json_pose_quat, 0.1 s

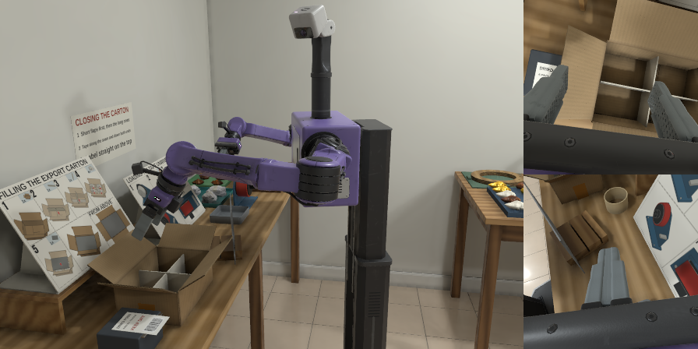R 401 -345 267, 37 75 -55, 90 -44 0, 0. L 548 350 275, 52 -12 -85, -22 -97 0, 90. Base. Camera 285 1464 705, -3 -96 -26, -100 4 -2
{"right": {"position": [0.401, -0.345, 0.267], "rotation": [0.250, -0.747, -0.464, -0.405], "gripper": 0.000}, "left": {"position": [0.548, 0.350, 0.275], "rotation": [0.032, 0.955, -0.109, 0.274], "gripper": 0.090}, "base": [0.000, 0.000, 0.000]}

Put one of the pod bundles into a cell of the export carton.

{"right": {"position": [0.401, -0.345, 0.266], "gripper": 0.001}, "base": [0.000, 0.000, -0.004]}
